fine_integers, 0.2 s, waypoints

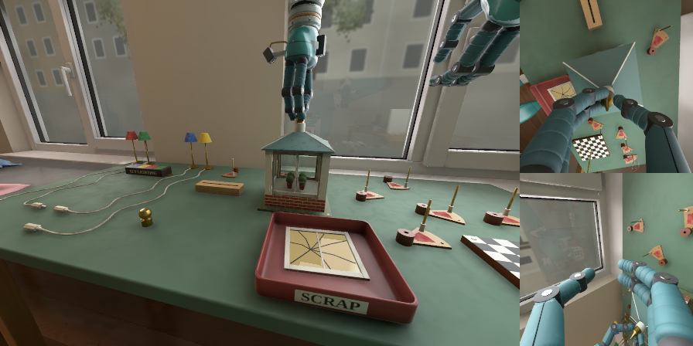R 582 -260 276, 82 -4 -58, -57 9 -82, 32, tips 0 -25 145, 12 24 146, -12 24 147. L 608 -22 200, 0 0 -100, 91 -42 0, 9, tips 0 18 145, 12 -5 145, -12 -13 146. Base. Head 7 17. Camera 188 11 195, 95 11 -30, 12 -99 0
58203,-26023,27636,-15459,17359,-8481,3200,0,-2469,14503,1151,2446,14625,-1152,2436,14675,60842,-2164,20043,26484,16874,-13,947,0,1797,14504,1152,-457,14506,-1152,-1263,14629,0,0,0,1197,2999

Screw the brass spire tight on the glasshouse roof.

58134,-26047,27687,-15450,17354,-8485,3238,0,-2461,14500,1151,2441,14619,-1152,2446,14670,60591,-1862,23076,26361,16772,278,3085,0,2726,14496,1151,-2344,14595,-1151,-2362,14627,-6,6,-1,1223,3006
